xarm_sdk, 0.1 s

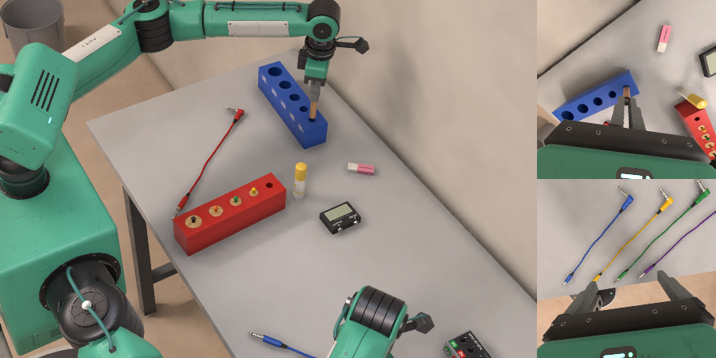R 425 -474 965, 0 0 -100, 0 -100 0, 110. L 755 190 947, -1 0 -100, -65 -76 1, 9. Base. Camera -81 -957 2205, 36 57 -74, 87 -50 4
right.set_servo_cartesian([425.2, -473.9, 965.3, -179.9, 0.1, 0.0])
right.set_gripper_position(850)
left.set_servo_cartesian([755.2, 190.4, 946.8, 179.7, 0.5, -40.6])
left.set_gripper_position(67)
base.move(0.0, 0.0, 0.0)

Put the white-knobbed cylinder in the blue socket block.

right.set_servo_cartesian([425.1, -474.0, 965.3, -179.9, 0.1, 0.0])
left.set_servo_cartesian([755.3, 190.3, 941.9, 179.7, 0.4, -40.6])
left.set_gripper_position(0)
